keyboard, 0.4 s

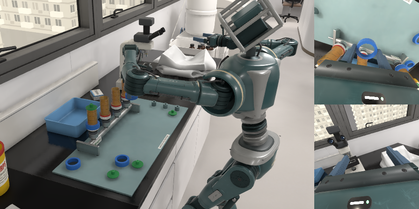R 273 467 1845, -81 1 58, 58 -1 81, 110. L -105 620 1338, 1 100 1, -23 1 -97, 59. Base. Camera 1662, 1 45 89, 100 -3 0

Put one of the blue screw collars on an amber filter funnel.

L> a21 r49 w70 x10
